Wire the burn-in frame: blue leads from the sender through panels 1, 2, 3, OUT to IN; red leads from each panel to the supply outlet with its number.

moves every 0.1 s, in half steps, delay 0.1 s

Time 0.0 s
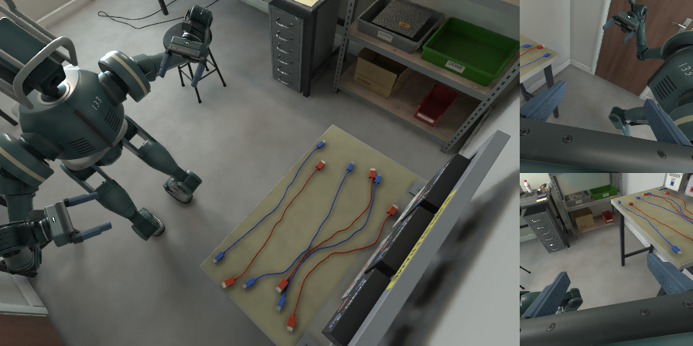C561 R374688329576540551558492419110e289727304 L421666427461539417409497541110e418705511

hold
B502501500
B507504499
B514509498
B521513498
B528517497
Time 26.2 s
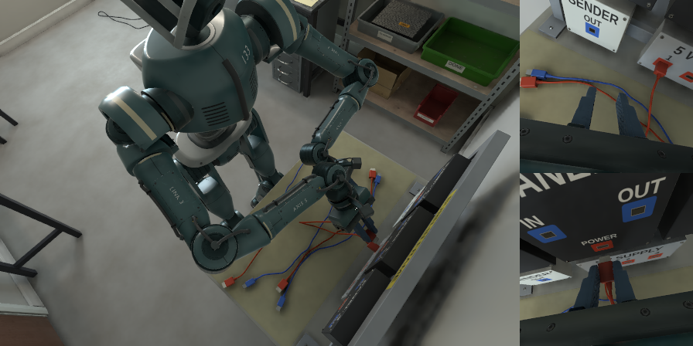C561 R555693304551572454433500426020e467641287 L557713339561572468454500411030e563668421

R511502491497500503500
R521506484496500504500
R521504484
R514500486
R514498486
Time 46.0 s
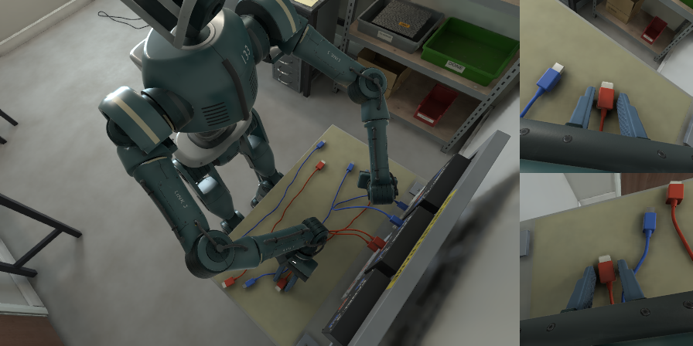C561 R495734281456574449424500565033e462651287 L579735372518573566596500473033e562657400

hold
hold
hold
hold
R500490503500496500500 L500492500497504500500
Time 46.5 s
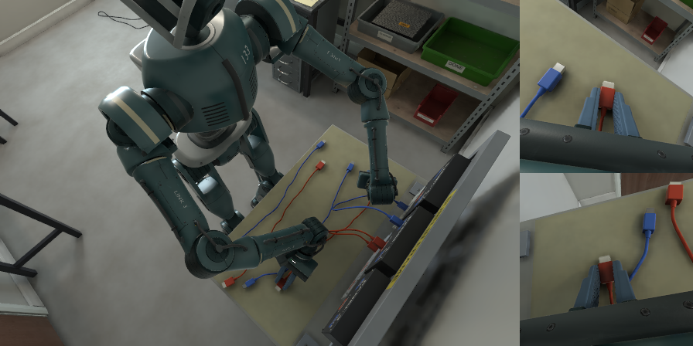C561 R495734281456574449424500565020e462651287 L579735372518573566596500473020e562657400

R499480507500492500500 L496480501500508500500
R493468516500486500500 L490466507500516500500
R487464524499480501500e494470486 L482458513500524500500
R487468533500476500500 L476458519500530500500e527460530
R488476538500474500500 L473462524501534501500e526452522
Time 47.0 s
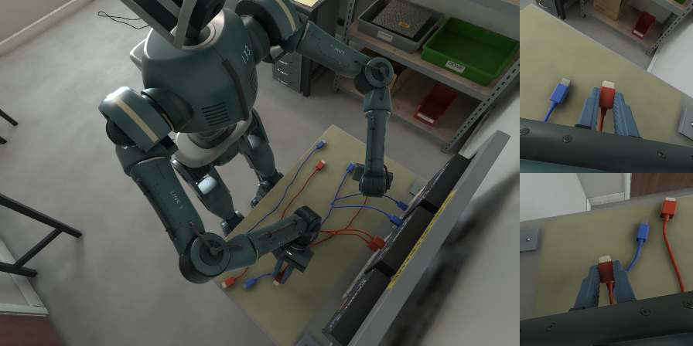C561 R494727285463574443416500555020e460647284 L576727374528574561591500459020e566653406

R485482538500474500500 L470468527501534501500e521462527
R485484538500474500500 L469472526501536501500e516474527
R489486537500474500500 L472474520503536500500
R490486535500474500500 L472476517503536500500
R495486531499474501500 L472478511500536500500
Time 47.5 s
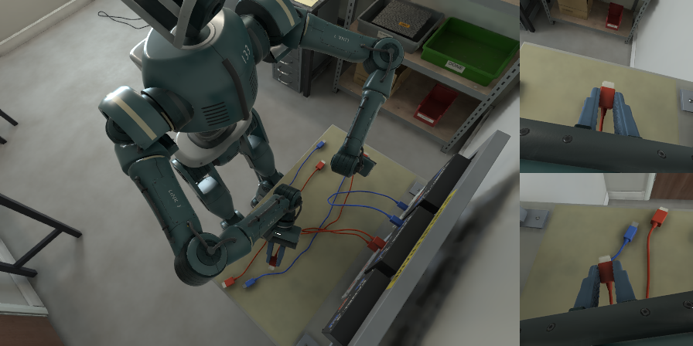C561 R490722296479574436405500532020e459643282 L568719380547573549572500430020e571644412

R499486527499472501500 L476480504500536500500
R504486524500472500500 L480480497501536501500
R509488517500474500500 L484482493501536501500
R518490510500474500500 L490482485500536500500
R528490505500472500500 L498482476500536500500
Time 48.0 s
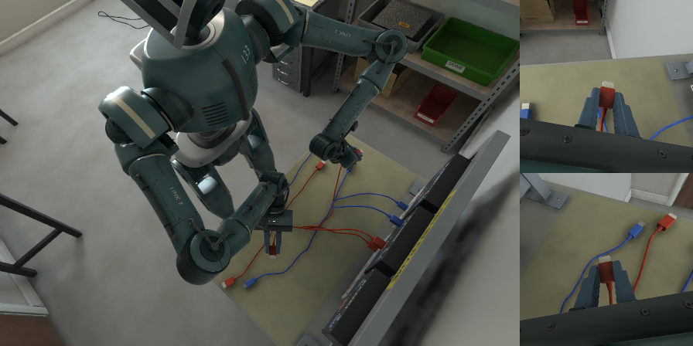C561 R491719302495573432400500507020e461640283 L563713380561573530543500410020e573640415

R535490498500472500500 L505482469501536501500
R544492493501472499500 L513482465501536501500
R551494488501472499500 L522480457500536500500
R558496484499474499500 L528480452500536500500
R564500484499474499500 L531478449500536500500
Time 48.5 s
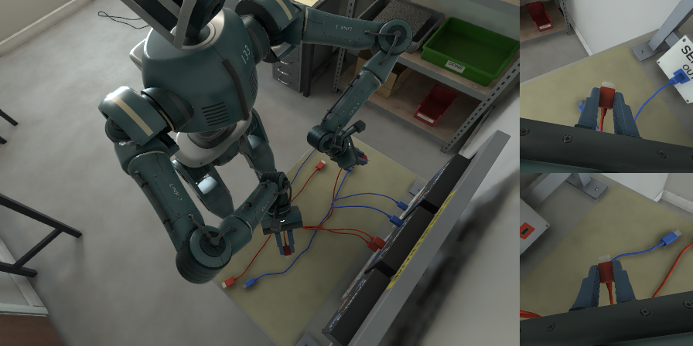C561 R503717300513574434402500480020e463635283 L566708370567574507510500400020e574633415

R569500481500472500500e513480507 L535476447500536500500
R572502484500472500500e511482506 L536476449500536500500
R573504488501472499500e514486508 L536476449500538500500
R571508491501472499500e509498506 L534476449500538500500
R569508495500472500500e497518500 L529476453500536500500
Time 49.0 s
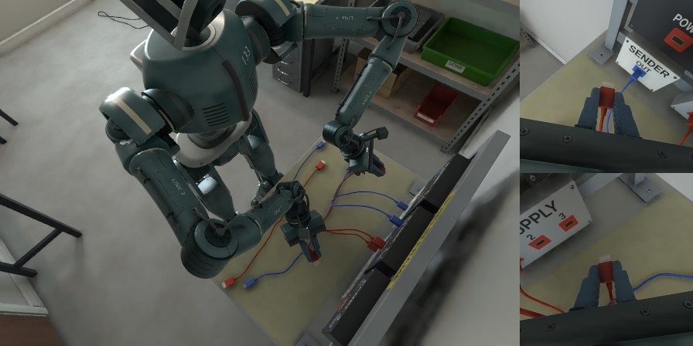C561 R522718296530574439410500456020e467630285 L576702356566573483475500403020e575624419

R568508500499472499500e500522503 L525474455500536500500
R562512505500472497500e509514508 L521478459500536500500
R561514512501472499500e516506513 L517478463500536500500
R558512512500472500500 L515478467500534500500
R554510508500478500500 L517482469500528500500
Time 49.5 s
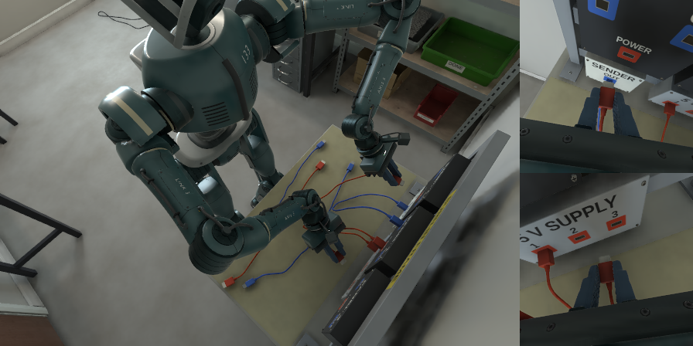C561 R540721297545574449425500434020e469634287 L582695344556573461443500418020e576617425

R545506500500484500500 L518486470499522501500e502502518
R532504493 L517494477499512501500e501508510
R518502490500498500500 L514500486500504500500e500504497
R508500494
hold
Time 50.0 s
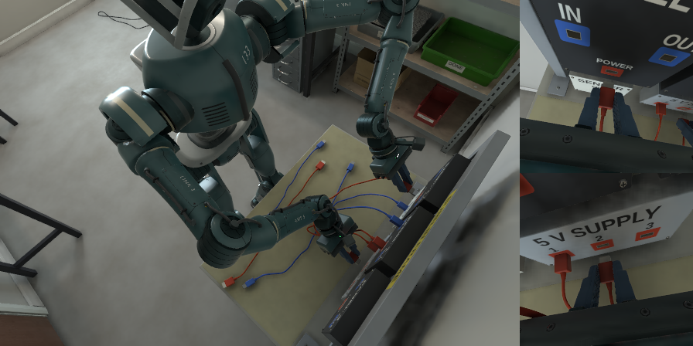C561 R550722296549574454432500426020e472635290 L586693338550573454432500426020e576617428

hold
L500500500
hold
hold
hold
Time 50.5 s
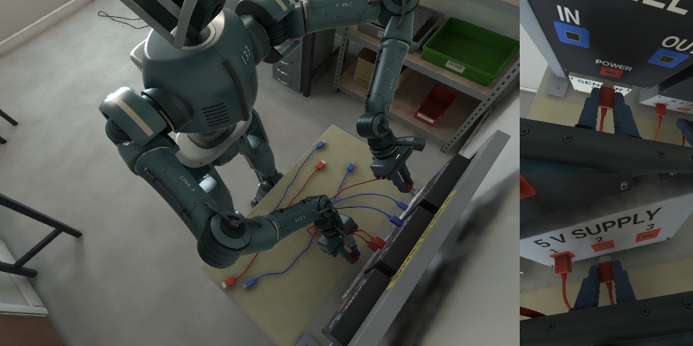C561 R550722296550574454432500426020e472635290 L586692338551573454433500426020e576617427

hold
R507498490499498501500 L508500491500502503500
R515496482496498501500e497506500 L517500483
R517496483e497512500 L517500483
R514500486499500501500e497512500 L514500486
R515498484 L514500486
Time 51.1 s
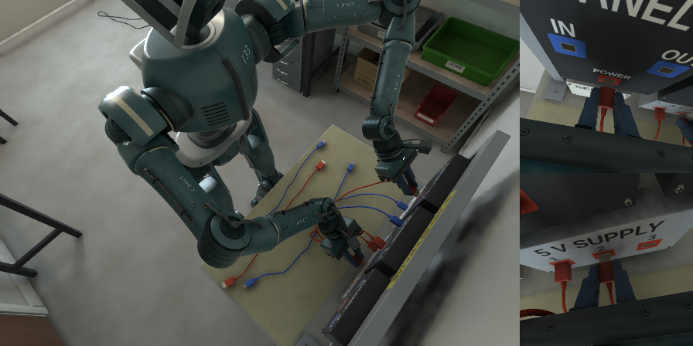C561 R552722293549573453433498426020e472636290 L589692335549573453432499427020e575616426

R518496482499500499500 L520496483497500497500
R524496479497502494500 L523496480496500496500
R527496476 L525494477
R528496474 L525494477494500494500
R527496476496502493500 L525494477
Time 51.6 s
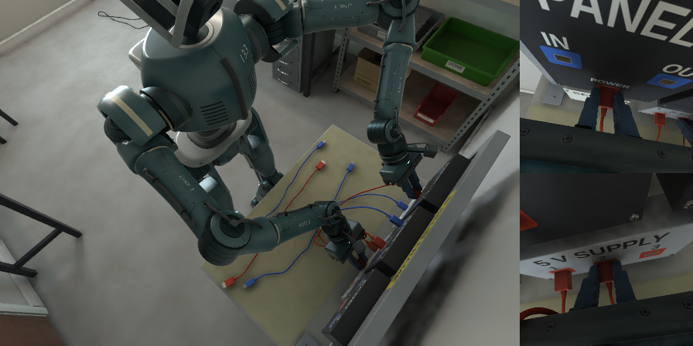C561 R554722291549574453433497426020e472638291 L591693333549574453432499427020e575617423

R513498487497500494500 L513496490497500497500
R499498501499500496500 L497496503500498500500
R496498501499502499500 L494498506
R496498501
hold
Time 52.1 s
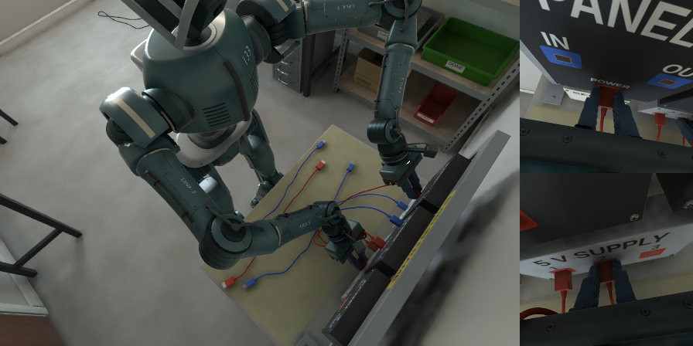C561 R554722291549574453433497425020e472637290 L591693333549573453432499427020e576617424

hold
L499498501 B500500500
hold
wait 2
R497498500500500500510 L499498501500500500510
hold
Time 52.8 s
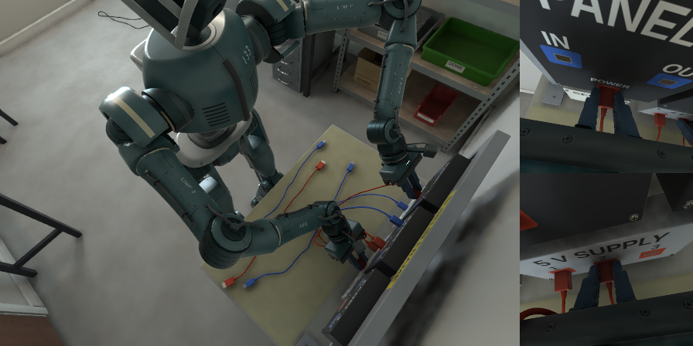C561 R554722291549574453433497426020e472637290 L591693333549573453432499426020e576617424

hold
L500502500
R500498503 L499500501
R496490507503500497500 L494492506501500499500
R486480511506502497500 L486482514
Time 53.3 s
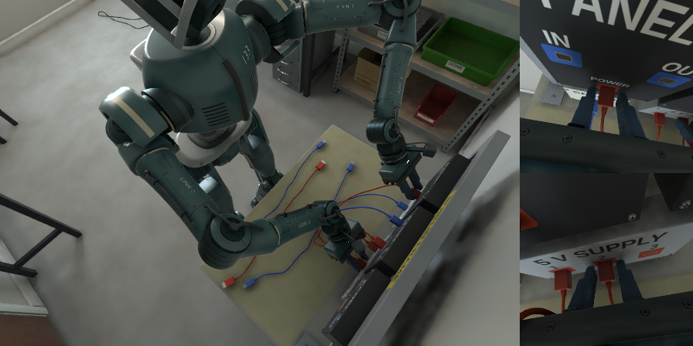C561 R554721292549573453433498425030e472637290 L590692333549573453432499426030e576617424

R470470513504506499500 L476472524501496499500
R455464512501512499500 L471470533500488500500
R442468502500522500500 L473476536500480500500
R436472490500532500503 L475486537500474500503
R432480483501536501500 L476492538500472500500
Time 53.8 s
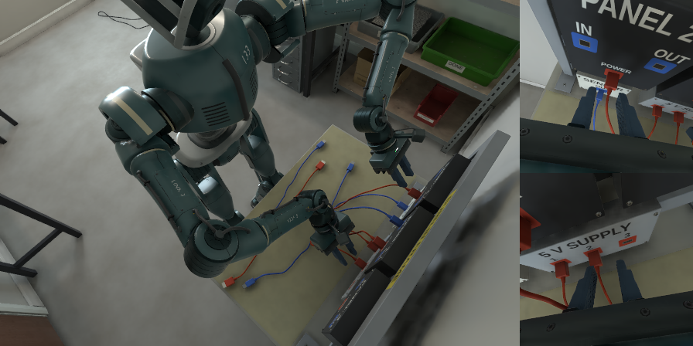C561 R542713294544574449424500435030e467632285 L584686341555573460441500420030e575614428

R431486482501538501500 L475500540500470500500
R432488483500538503500 L475506540501468501500
R432492483500538503500 L473510538501468501500
R435498483501538501500e487500493 L473514538500470500500e498506476
R438502486500538500500 L472520537500470500500
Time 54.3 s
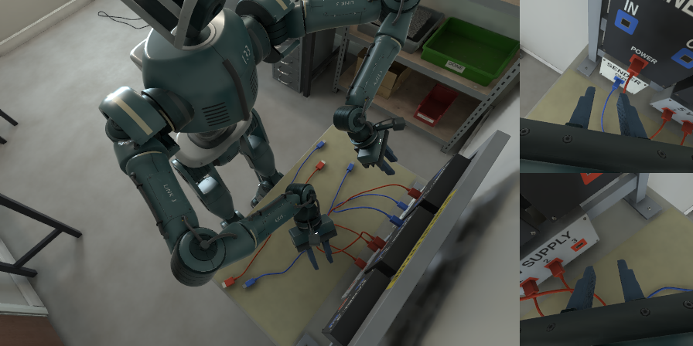C561 R523709289523574437406500465033e461631281 L577687352563574477466500406033e575615425

R438506489500538500500 L469524537500470500500
R439510490501538501500 L468526536500470500500
R442510490501538501500 L466528534500470500500
R442512493501538501500 L465530533500468500500
R442514493501538501500 L463532531499468501500
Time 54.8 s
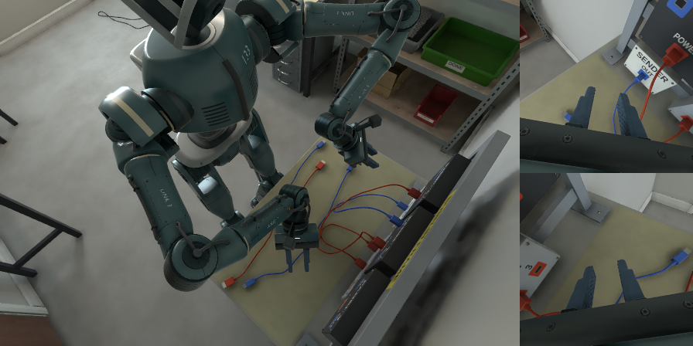C561 R507711287500575433400500501033e457634279 L568694362567574496495500400033e575620418

R446514495500538500500 L461530529499470501500
R445514496500538500500 L458530529501470501500e490534465
R446512497501538501500 L455530526501470501500e486528458
R448512499501536501500 L453530521500470500500e484512451
R448514499500538500500e480514494 L453532519500470500500e481504445
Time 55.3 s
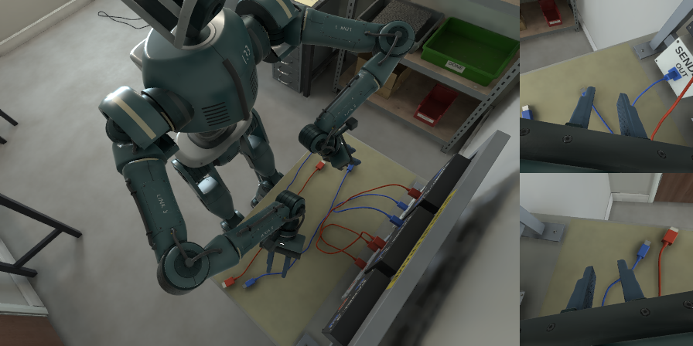C561 R491715286476575438407500536033e452640278 L556702370564575516524500403033e573629408

R449514500500538500500e482510496 L453530516499470501500e480510452
R452514500501538501500e487498496 L452532514499470501500e479514453
R451516505501538501500e486496494 L452536512499468501500e477522455
R452516503500536500500e480506494 L452538509499468501500e477534466
R453518505500536500500e473514493 L451540507499470501500e477544475
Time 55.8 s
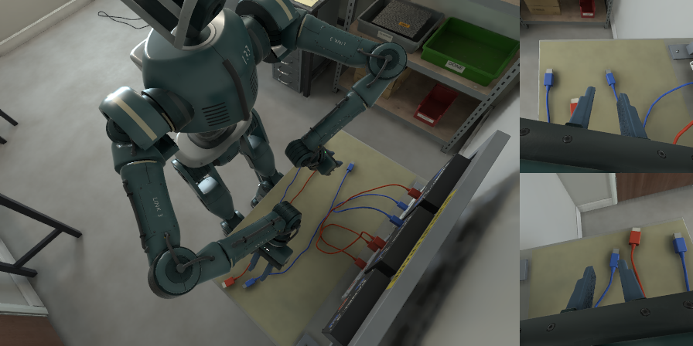C561 R477719286456575451425500567033e447641276 L543712374556576534551500414033e566633395

R455520506501538499500e472516495 L452542506500472500500e473532468
R456520505503536500500 L455542503500472500500e474526469
R462518504501530501500 L462538502497474500500e479528479
R473514504500522500500 L470528502499482501500
R486508503500514500500 L482516502499490501500
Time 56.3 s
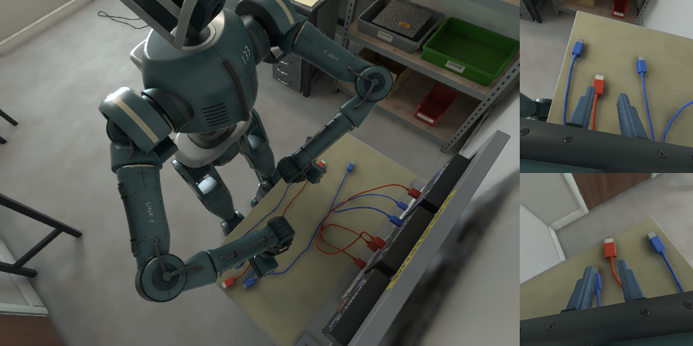C561 R466724288443575467450500587033e440645275 L531722375545576547572500431033e560642387

R494504503
L500502500
R500500500
hold
hold
R490504493 L506504508
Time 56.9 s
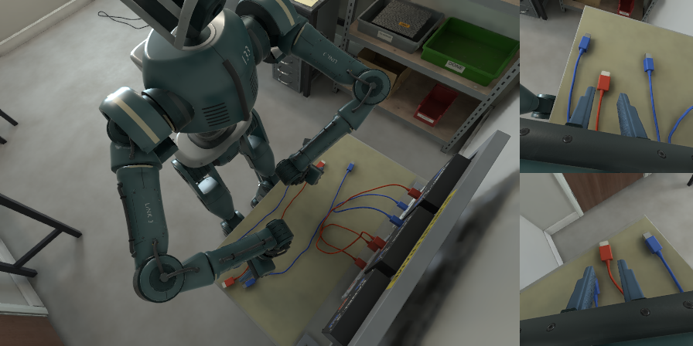C561 R464725288442575470454500589033e438646275 L529724375544576548574500433033e559645386

R479510487 L511512517500498500500
R467518482 L517520525
R462524479 L521528530500498500500
R469530483 L519532524
R483534492 L511534514500498500500
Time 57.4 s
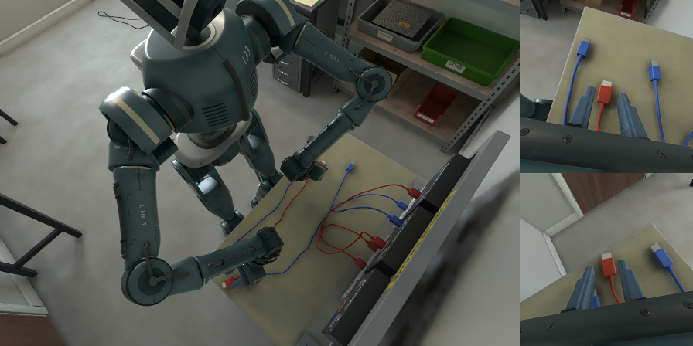C561 R457729284442575470454500589033e433647274 L533729381543576549575500434033e561646390

R493528496 L506528506
R499518499 L501518501
R500508500 L500508500
hold
hold
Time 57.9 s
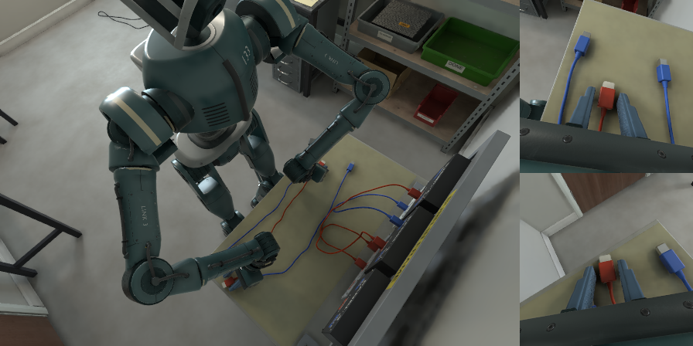C561 R455734283442575470453500588033e432649274 L535734382543576549575500434033e561649392

R500500500500500500477 L500500500500500500477
hold
hold
hold
hold
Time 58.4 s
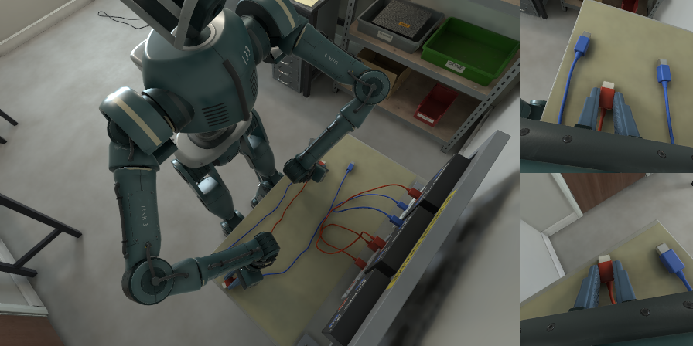C561 R455734283442575470453500588020e432649274 L535734382543576549575500434020e561649392

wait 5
R497490503500498500500 L497490500500504500500
R497478506499492499500 L493478499500508500500
R503466503499484499500 L489466492500516500500
R507458499500476500500 L486458480500522500500
R515458490500470500500e504468493 L486458460500526500500
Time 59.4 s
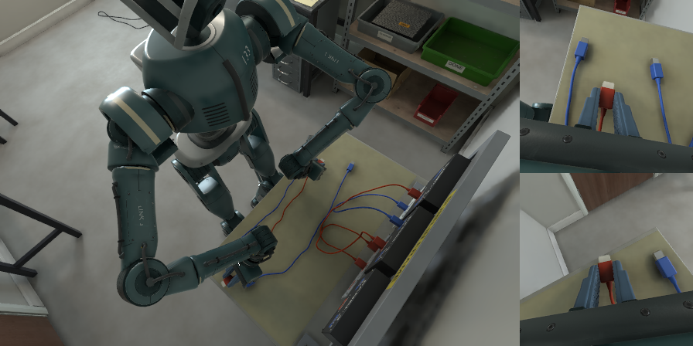C561 R456729284445576464446500584020e430647273 L533729381547576545569500428020e561647391

R521464481499466501500 L484462445503528500500
R528466477499464501500 L484466439503530500500
R530468476500464500500 L485468438500530500500
R532468476500462500500 L484468436500530500500
R531468477500462500500 L484468439500530500500e471470463
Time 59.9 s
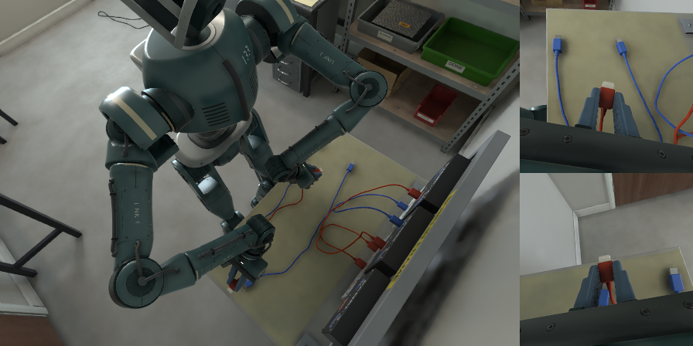C561 R463719278459575449422500562020e431639272 L528719366557576531547501412020e555640381

R534468477499462499500 L483466441500530500500
R532468479499464499500 L483464441500530500500
R531468480499464501500 L485460441500530500500
R531468480500464500500 L490456442500530500500
R534468483500462500500e484466496 L491452441500530500500
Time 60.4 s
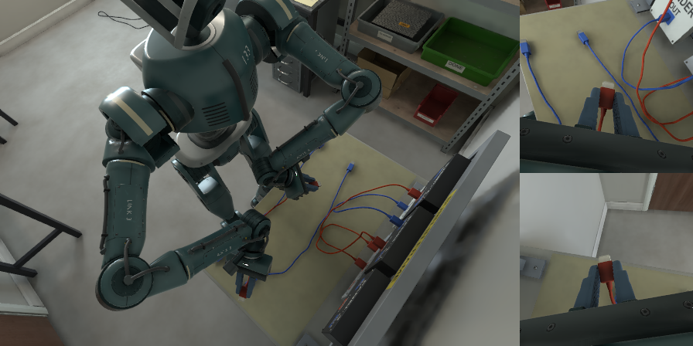C561 R471710272480575437405500531020e429632270 L524709350564576513519501402020e549632373

R532468484499464499500e487470499 L495450439500530500500
R531468483499464499500e479472496 L502450438500530500500
R531470483500462500500 L507450436500530500500
R531472486500462500500e466488500 L509456433500530500500
R532472490499464499500e463498500 L515464431500530500500
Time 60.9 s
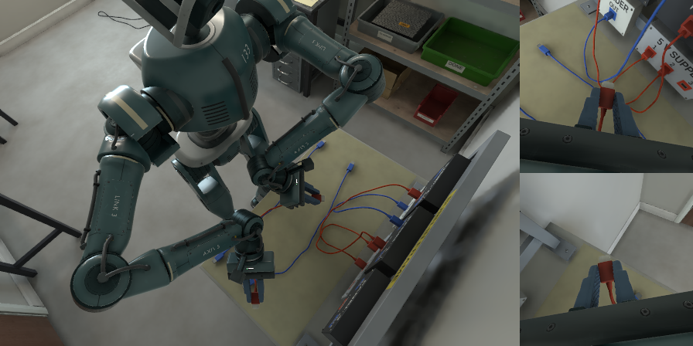C561 R480702268503576435400500496020e424624270 L524695333565576494490501400020e546620370

R532470493499464499500 L519474429500530500500
R532472493499464499500 L521486428500530500500
R534476497499462499500 L519508426500530500500
R533478501500462500500 L518526428500530500500
R533478504500464500500 L519546429500530500500
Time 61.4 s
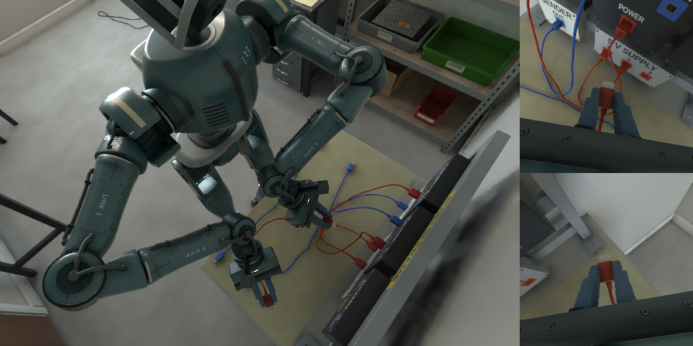C561 R489695266526575439408500462020e415621270 L529692313560576476463500407020e546616371

R534480505499466499500 L517560432500530500500e490530490
R534484508499468499500 L514572438500528500500
R531484508500470500500e496486501 L511576441499524501500e493562490
R528486508500474500500 L510576448499522501500e494572500
R527490507500478500500 L508572455500520500500e490576501
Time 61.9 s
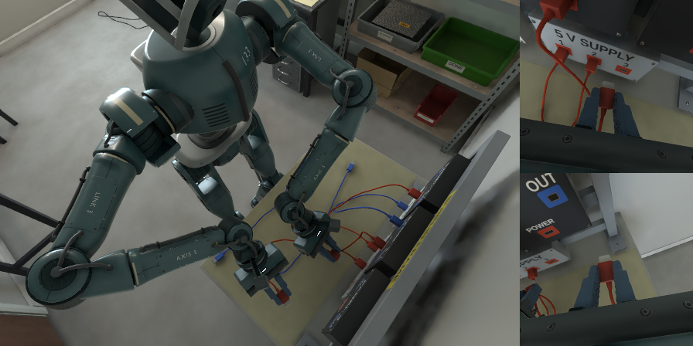C561 R498690268543575450424500435020e411618271 L534709295552576462441500419020e543627368

R527494501500482500500 L511560460500516500500e490568504
R527494493500486500500 L515544465499510501500e489550500
R523496489500492500500 L517524474499506501500
R515498490 L513510484
R508498494
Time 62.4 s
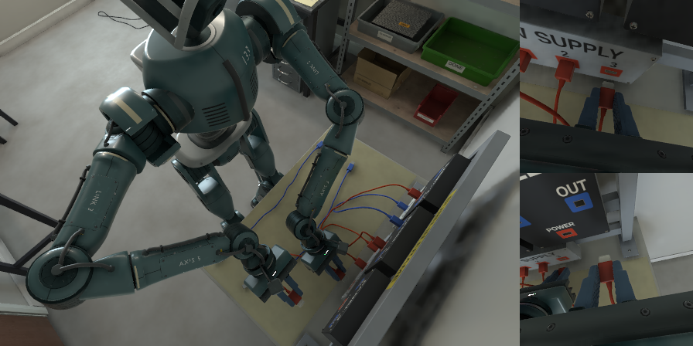C561 R505689267549575456433500426020e412616271 L538721285548576456432500426020e540642368

hold
L500500500
hold
L501500499
L507502493500500503500
L514502489501500504500
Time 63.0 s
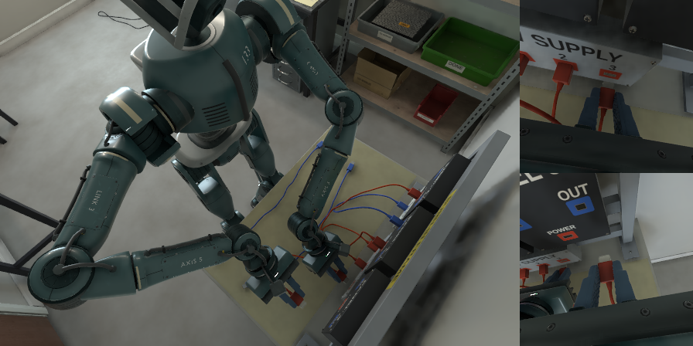C561 R506688266549575456432500426020e413616271 L538721285548576456432500426020e540642368

L514502489
L513500487
L514498486497500500500
L518500484
L521498481497500497500
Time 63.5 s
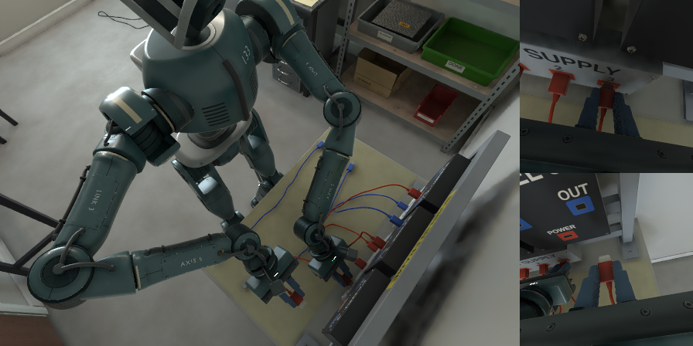C561 R505688266549575456432500426020e413616271 L542721282546577456433498426020e539643368

L521498481496500496500
L523496480496500496500
hold
L511498491497500497500
L499500501499500501500
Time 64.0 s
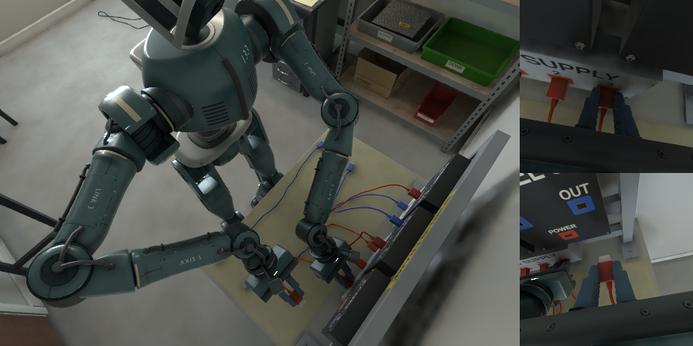C561 R505688267549575455432500426020e413616271 L543721281546577456432499426020e538644367

L496500504
hold
hold
hold
hold
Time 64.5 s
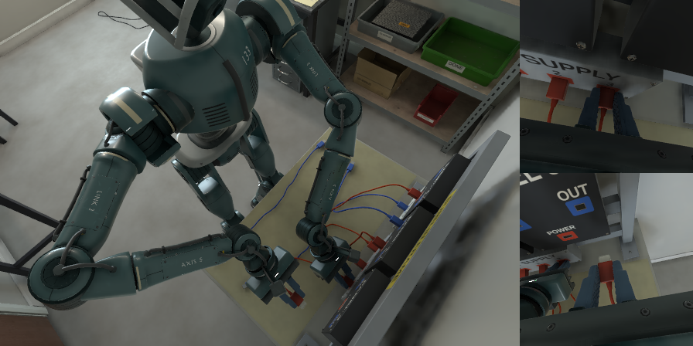C561 R506688266549575456432500426020e413616271 L543721281546577455432498426020e539644368

L497500503503500500510
hold
L497500503500498500500
hold
L500500500500500500500
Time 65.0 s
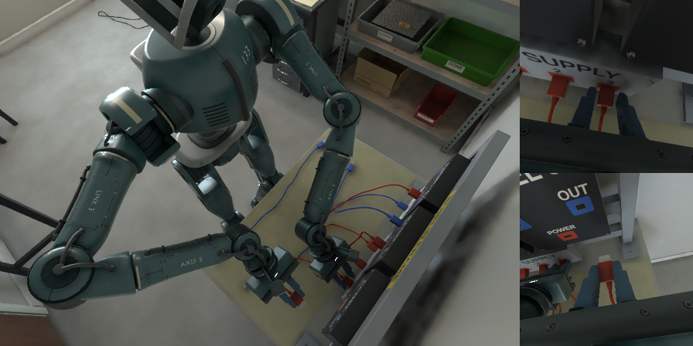C561 R505688266549575456432500426020e413616271 L542721281546577456433498426030e539643368

L497494503501502499500
R499500499 L493486507503500497500
R494498497 L482474518
R491494494 L469466528500496500500
R497492492 L459468541499490499500e511468503
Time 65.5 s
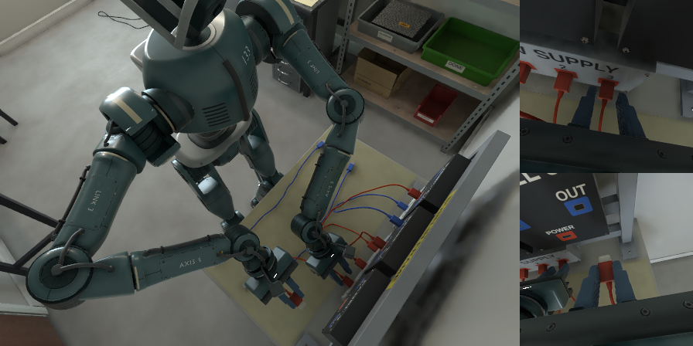C561 R505688266549575456432500426020e413616271 L539717284547577457433500426030e540641368

R507492493 L452476551499484499500
R531498503 L451490555499480499500
R555506515 L456502555500478500500
R568518528 L471504553500480500500
R565526534 L486500545500482500500
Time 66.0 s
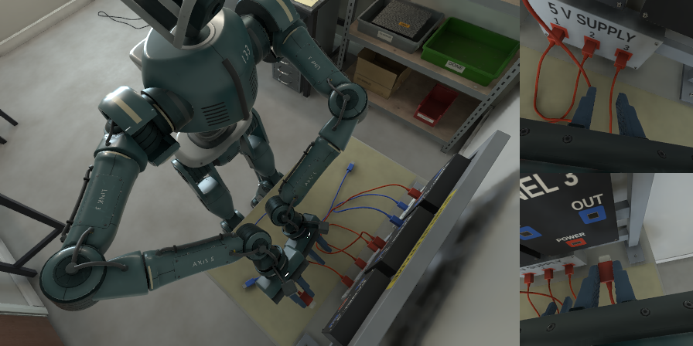C561 R513688267548575455432500426020e419615271 L527713298554576465446500416030e541637368

R555526524 L499496535500486500500
R544522510 L504494524500490500500
R530512498 L504496513
R516504493 L501500504
R506500494
